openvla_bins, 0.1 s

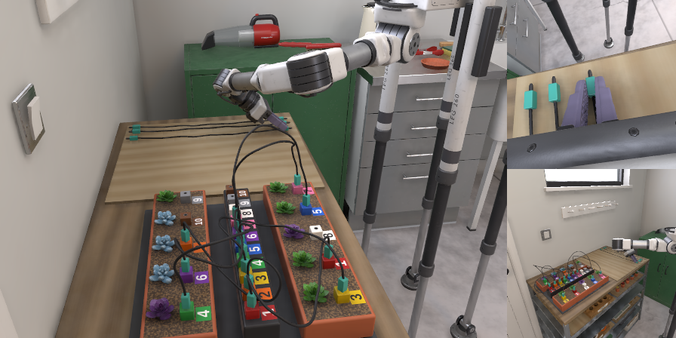R 90 -136 1445, 76 52 39, 12 47 -87, 11. Base. Camera 609, -1 -87 -48

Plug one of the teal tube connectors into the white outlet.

125 123 116 123 121 132 0 128 128 128
